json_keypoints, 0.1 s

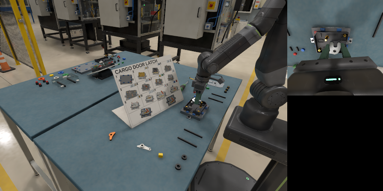R 344 112 84, 0 0 -100, -11 99 0, 37. Base. Camera 141 887 553, 51 -69 -52, -80 -60 2
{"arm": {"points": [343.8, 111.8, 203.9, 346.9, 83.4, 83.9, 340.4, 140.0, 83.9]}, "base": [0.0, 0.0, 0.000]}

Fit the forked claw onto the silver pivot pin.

{"arm": {"points": [344.3, 112.5, 203.9, 346.9, 89.0, 83.9, 341.2, 135.6, 83.9]}, "base": [0.1, -0.1, 0.000]}
